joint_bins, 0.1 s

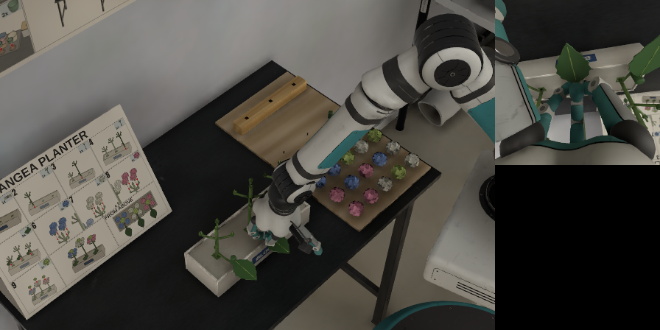R joints -29 30 120 -31 21 46, 515 202 104, 26 -7 -96, 95 21 24, 83, tips 0 -118 127, -7 4 131, 8 9 146, 11 -16 109, -13 -4 146. Torso joints 673. Base. Camera 37 1121 1545, 32 -56 -76, -87 -49 0

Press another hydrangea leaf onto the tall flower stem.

128 128 128 128 128 128 130 128 128 128 128 128 128 128 128 128 128 128 128 128 128 128 128 128 128 128
